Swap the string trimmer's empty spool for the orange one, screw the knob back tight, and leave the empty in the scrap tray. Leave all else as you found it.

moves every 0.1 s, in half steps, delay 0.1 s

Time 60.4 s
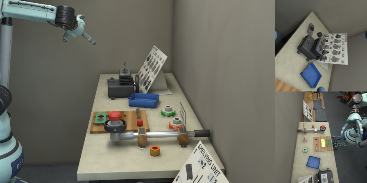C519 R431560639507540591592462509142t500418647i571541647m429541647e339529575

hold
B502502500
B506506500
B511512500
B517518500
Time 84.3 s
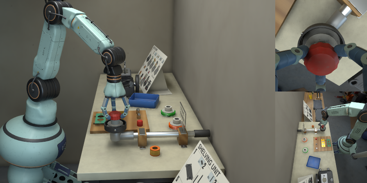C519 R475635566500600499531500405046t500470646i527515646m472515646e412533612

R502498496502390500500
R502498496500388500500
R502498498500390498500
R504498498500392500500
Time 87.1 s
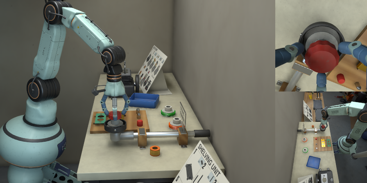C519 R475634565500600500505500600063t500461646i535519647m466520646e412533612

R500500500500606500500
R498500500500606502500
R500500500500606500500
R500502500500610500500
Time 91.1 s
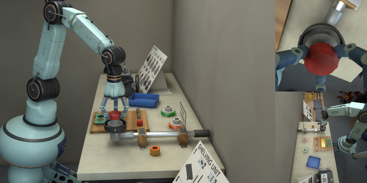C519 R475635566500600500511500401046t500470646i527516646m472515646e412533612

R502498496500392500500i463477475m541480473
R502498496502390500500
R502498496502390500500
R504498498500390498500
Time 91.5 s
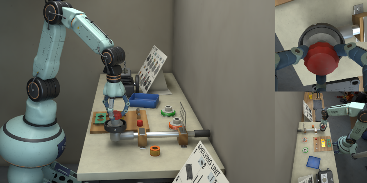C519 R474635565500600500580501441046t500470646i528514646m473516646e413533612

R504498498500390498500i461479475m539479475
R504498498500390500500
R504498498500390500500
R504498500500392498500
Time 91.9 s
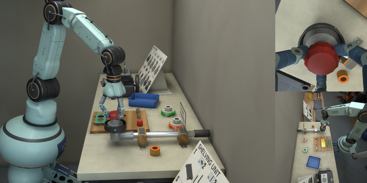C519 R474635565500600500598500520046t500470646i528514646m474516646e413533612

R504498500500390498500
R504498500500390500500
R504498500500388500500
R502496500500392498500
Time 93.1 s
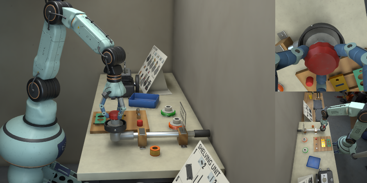C519 R475634565500600500436500577046t500471646i528515646m473516646e412533612

R500494500500502500500t500517493i478488490m522488490
R500494500500504500500t500501500i499500500m501500500
R500496500500510500500t500498500i501501500m498501500
R500496500500522500500t500496500i503502500m497501500
R500498500500556500500t500492500i505503500m494502500
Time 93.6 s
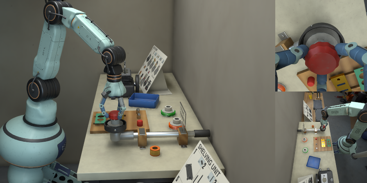C519 R475634565500600499439500579050t500469646i530516647m472518647e412533612

R500500500500592500500i505504500m494502500
R500502500500604500500i503502500m496502500
R500502500500608500500i501501500
R500500502500608500500
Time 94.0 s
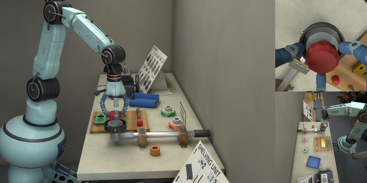C519 R475634565500600500484500599062t500462646i534519647m466520647e412533612

R500500500500610500500
R500502500500608500500
R500502500500606500500
R500500500500608500500
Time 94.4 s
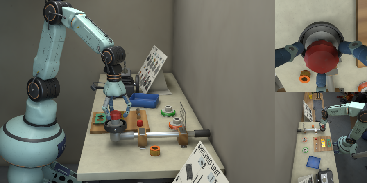C519 R475634565500600500569500572063t500461646i535519647m466520647e412533612

R500500500500606500500
R500500500500608500500t500499500
R500500500500608500500
R500500500500608500500
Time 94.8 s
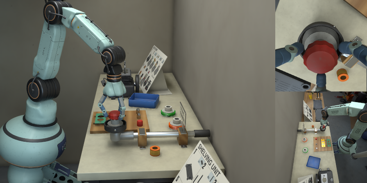C519 R475634565500600500600500499063t500461646i535519647m466520647e412533612

R500500500500608500500
R500500500500606500500
R500502500500606500500
R500502500500608500500
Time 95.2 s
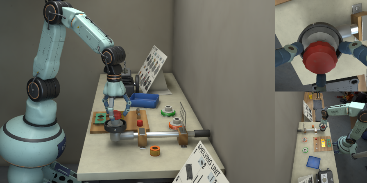C519 R475634565500600500567500426064t500460646i535519647m466520647e412533612

R500500500500610500500
R498500500500606500500
R498500500500606500500
R500500500500610500500
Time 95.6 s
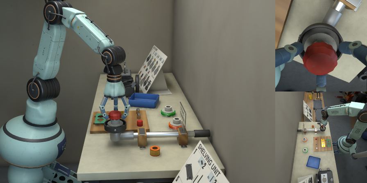C519 R475634565500600500492500400064t500460646i535519647m466520647e412533612

R500500500500608500500
R500500500500606500500
R500500500498606500500
R500500500498608502500
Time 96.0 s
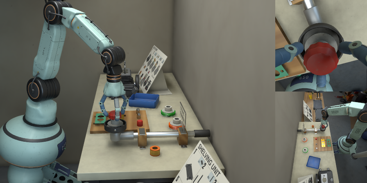C519 R475634565500600500421500439064t500460646i535519647m466520647e412533612

R500502500500608500500t500504500i495498500m504497500
R500502500500606500500
R500500500500598500500t500504500i495498500m504497500
R500500500500562500500t500504500i496497500m505498500
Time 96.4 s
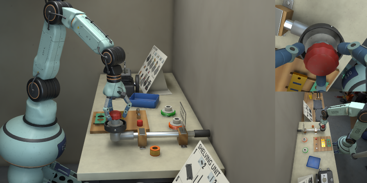C519 R475635565500600500400500506060t500462646i533519647m467519647e412533612

R500500500t500504500i496497500m505498500
Rt500504500i495497500m501500500
R500500500500500500500t500504501i500501500
Rt500501500i497499499m502498499
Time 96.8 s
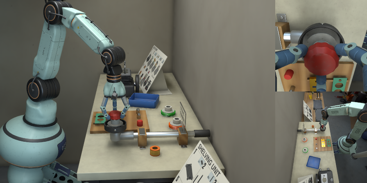C519 R475635565500600500409500542050t500468646i529516647m471517647e412533612

R500500500500492500500t500512496i482490493m518489493
R500500500500454500500t500524489i468481482m533481483
R502500500500412500500t500532483i460477472m541477473
R502498500500394500500t500531484i461477473
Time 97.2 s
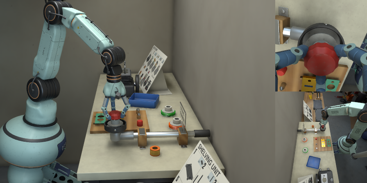C519 R475635565500600500402500519046t500470646i527515646m472516646e412533612

R500498500500392500500
R500498500500392500500m540478474
R500498500500390500500i462477474
R500498500500392500500
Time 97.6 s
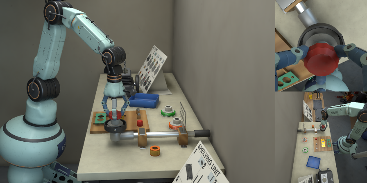C519 R475635565500600500420499441045t500470646i526516646m472516646e413533612

R500498498502390498500
R500498498502390500500
R500498498500392500500
R500498498500392498500m541480474
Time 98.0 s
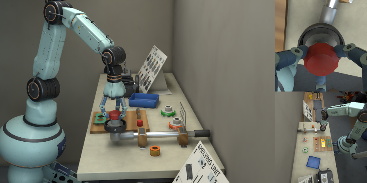C519 R475635565500600500480500402045t500470646i526515646m472515646e413533612

R500498498500392498500
R500498498500390500500
R502498496500390500500
R502498496502388500500
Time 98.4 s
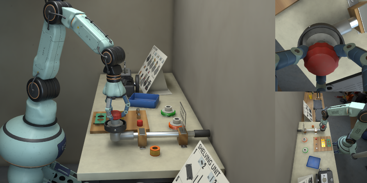C519 R475635565500600499567500425045t500470646i527515646m473516646e412533613

R502498498500390500500
R502498498500390500500
R502498498500392500500
R502498498500392500500
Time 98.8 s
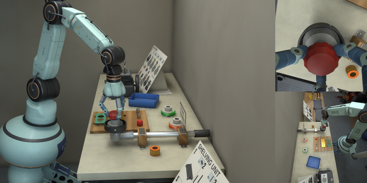C519 R475635565500600500600500500045t500470646i527514646m473516646e412533612

R502498498500392500500
R502498498500390500500
R504498498500388500500
R502498500500388500500
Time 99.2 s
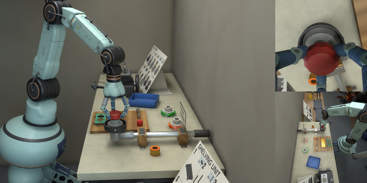C519 R475635565500600500568500573045t500470646i527514646m474516646e412533612

R502496500500390500500
R502496500500392500500
R502496500500390500500
R502494500500390500500
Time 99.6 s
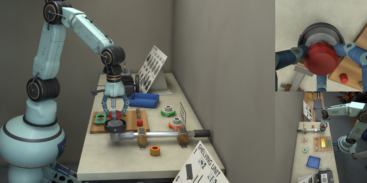C519 R475634565500600500490500600045t500470646i528514646m474516646e412533612

R502494500500400500500
R500496500500438500500
R500500500500478500500i460479474m538478475
R500500500
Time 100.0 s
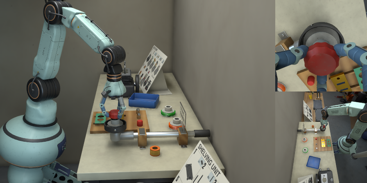C519 R475634565500600500437500578045t500470646i528514646m474517646e412533612

hold
R500498500
R500486498
R496472490500504500500
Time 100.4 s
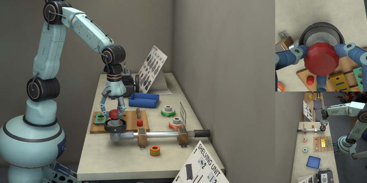C519 R475633565500600500437500577045t500470646i527515646m473516646e412533612

R489470462500512500500
R484474428500520500500
R481488405500526500500
R479506401500528500500
